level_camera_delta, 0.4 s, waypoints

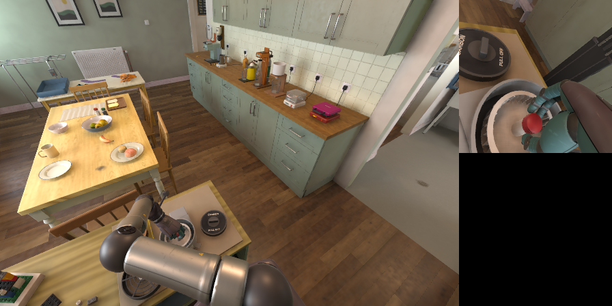R -258 885 422, 0 100 0, 92 0 -40, 31, tips 15 23 124, 25 69 126, 7 69 125, -10 42 56, -22 42 51. Base. Camera 1767, 0 65 76, 100 0 0

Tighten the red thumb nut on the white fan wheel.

R500500499500412500510t500496500i499506500m500506500r500498507l500497509 B500500500
